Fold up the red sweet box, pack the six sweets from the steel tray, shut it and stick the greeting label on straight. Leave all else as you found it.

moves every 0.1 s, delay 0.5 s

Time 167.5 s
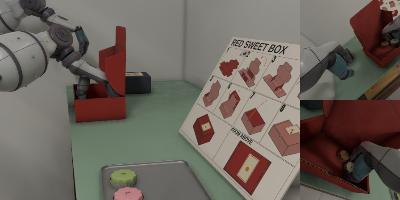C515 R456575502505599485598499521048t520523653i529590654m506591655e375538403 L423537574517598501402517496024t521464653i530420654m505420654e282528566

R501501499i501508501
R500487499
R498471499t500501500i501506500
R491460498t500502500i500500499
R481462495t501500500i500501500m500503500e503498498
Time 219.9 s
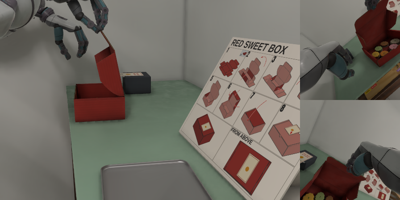C515 R455510521547587513584451523000t520548653i530562655m506562653e409508397 L423536574517598501402517496024t521464653i530420654m505420654e282528566

R502530500505500483500e489513489
R507530501505499483500e490512492
R510526502505500482500t502505498e492509496
R511522502505500482500t502504499i499499499m500499500
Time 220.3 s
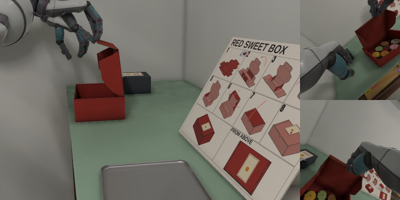C515 R451518521556581515578442521000t520549653i530563654m506563654e405514393 L423536574517598501402517496024t521464653i530420654m505420654e282528566

R511520502504500483500t502505498i499498499
R510516502504499486500t502507498i499496499
R510512502503499489500t502508497i500495498m500498499
R507508501502500493500t502509497i500494497
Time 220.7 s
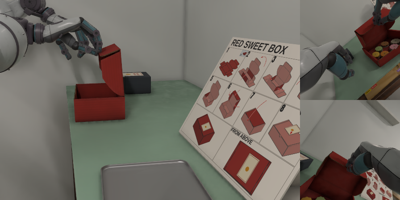C515 R453528521575563520561422516000t520550653i530563654m506563654e401519389 L423536574517598501402517496024t521464653i530420654m505420654e282528566

R504505501501500497500i500494497m500497499
Rt502510497i499492497m500497499
Rt503511496m501497498
R501502500t502509498i499493498m501498499
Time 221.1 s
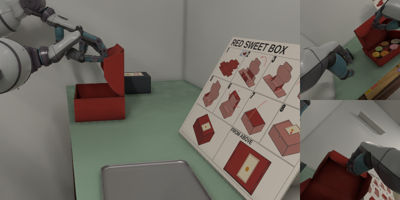C515 R457534522587543524542410511000t520551653i530564655m506564654e398522390 L423536574517598501402517496024t521464653i530420654m505420654e282528566

Rt501501499i500498499m500501500
Rt501500499i500499499
Rt501500499
Rm500499500
hold
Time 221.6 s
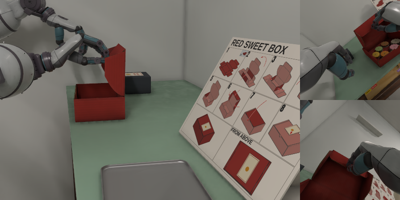C515 R459535522589539524537408510000t520552652i530564654m506563654e398522391 L423536574517598501402517496024t521464653i530420654m505420654e282528566

R500500500500500501500
R496495499498500507500e503498496
R492489498496500514500t501502500e504496493
R490484498496500517500e504496494
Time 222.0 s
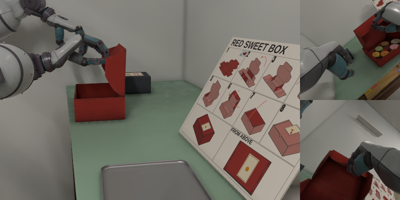C515 R459535522589539524537408510000t520550652i530564654m506564654e398522391 L423536574517598501402517496024t521464653i530420654m505420654e282528566

R490483498496500518500e504496497
R492482499495500518500i500498500e505495501
R495478500495500517500e507492505
R497477500496500516500e508490507
R499479500497500515500e509489509
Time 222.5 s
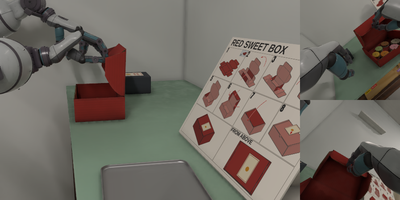C515 R457533522585548523546412513000t520550652i530564654m506564654e399521390 L423536574517598501402517496024t521464653i530420654m505420654e282528566

R500478500496500515500t501495501i500506501m500507501
R500477500496500515500t501482501i500519501m500521503
R501478500496501515500t502477500i500523500m500525501
R502480501496500515500t501480500m500515499
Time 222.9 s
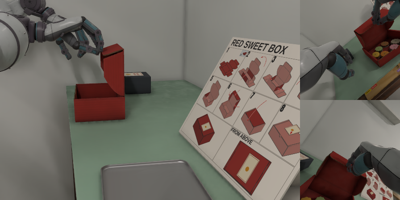C515 R453526521569569519567428518000t520550653i530564655m506564654e401519390 L423536574517598501402518496024t521464653i530420654m505420654e282528566

R510486502496500514500i500512499m500510498e510485514
R519491504497500511500e510484512
R526494505497500510500
R527495505498500509500
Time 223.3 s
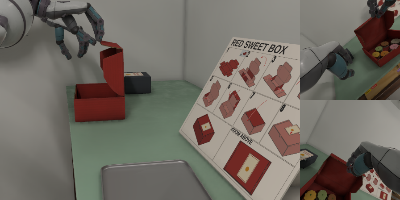C515 R452517521552584515581446522008t520544653i530571656m506572656e404514394 L423536574517598501402517496024t521464653i530420654m505420654e282528566

R527496505498500508500
R525496505498500508500
R516497502
R505499501
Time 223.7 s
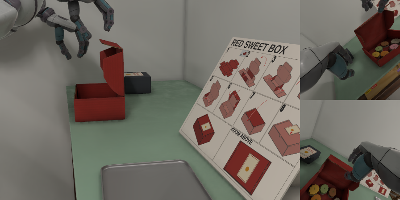C515 R455511521535593510590464524047t521524653i530591655m506591654e408508400 L423536574517598501402517496024t521464653i530420654m505420654e282528566

hold
hold
R505510501499500503500e501499500
R509520502499500505500e500500502
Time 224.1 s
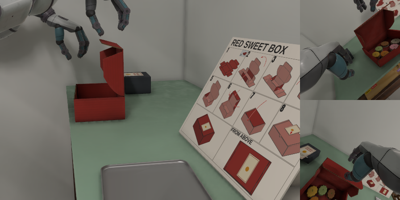C515 R466509524522597506594478526048t521524653i530592654m506592654e411502406 L423536574517598501402517496024t521464653i530420654m505420654e282528566

R505521501499500505500
R496517499499500503500
R487514497
R481514496
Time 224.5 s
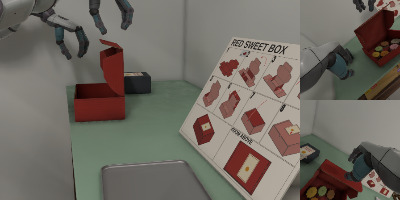C515 R467509524521598506594478526048t521524653i530592654m506592654e411502407 L423536574517598501402517496024t521464653i530420654m505420654e282528566

R480514496
R480516496
R480519496
R480520497e492512492
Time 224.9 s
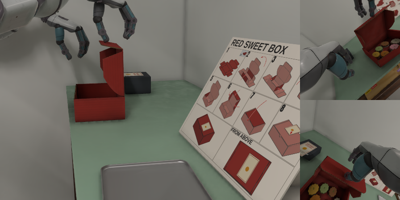C515 R469517524514599504595485526048t521524653i530592654m506592654e411503407 L424537574517598501402517496024t521464653i530420654m505420654e282528566

R480521497500500500500e492512492
R481521496500500499500e491513492
R483524496500500498500t500499499i499499500e489515491
R485525497501500496500i499498500e489515490
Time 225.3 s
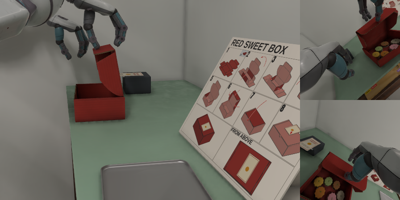C515 R460523522514599504595485526048t522524653i530592654m506592654e407509404 L423536574517598501402517496024t521464653i530420654m505420654e282528566

R487526498502500494500e488515488
R488527498502500491500t500501500i500499500e488515487
R490525497503500487500t501506500i500498500m500499500
R490524497504500485500t501508500i500497500
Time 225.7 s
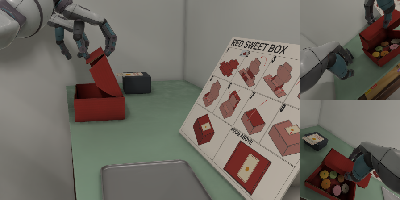C515 R452531521515599504595484526049t521524653i530593654m506592654e403514401 L423537574517598501402517496024t521464653i530420654m505420654e282528566

R491523498504500484500
R493522498504500485500m500499500
R493520498503500487500e490510490
R494516498503500489500e493507493
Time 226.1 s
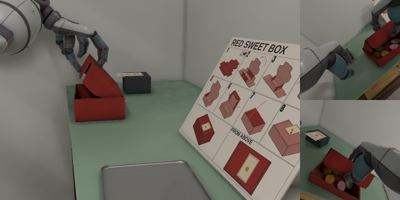C515 R446541520524597507593475525052t521521653i529593655m506593654e399520396 L423536574517598501402517496024t521464653i530420654m505420654e282528566

R497510499502500493500t500502500i501499500
Rt499500500
Ri501500500m501500500
Rt500499500
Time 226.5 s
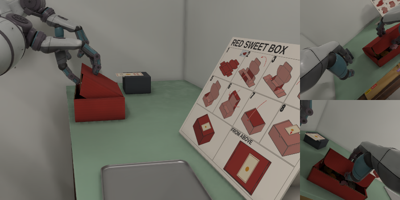C515 R443549519545588513585453523047t522525653i529592655m506592654e392527390 L423536574517598501402517496024t521464653i530420654m505420654e282528566

R501501500499500501500m500501500
R500501499498500507500i499500500
R499500499496499514500
R498500499495499518500t499502500m500499500
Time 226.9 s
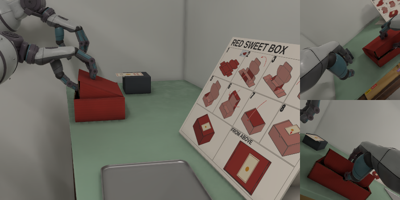C515 R441553519555582515580443521047t522525653i530592655m506592654e390529388 L423536574517598501402517496024t521464653i530420654m505420654e282528566

R498502499495499518500t499505500i500497500m500498500e507493507
R498503499495499518500t500506499i500496499m500497499
R499503500495500518500t500499500i500499500m500497500
R499506501495500517500
